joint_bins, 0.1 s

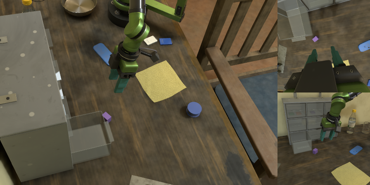R joints -23 25 7 98 -36 59 70, 432 180 134, 24 -12 -96, -70 -71 -8, 48. Camera 1041 468 1061, -54 -18 -82, -45 89 10

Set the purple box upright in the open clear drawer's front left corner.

129 131 129 127 126 123 119 130
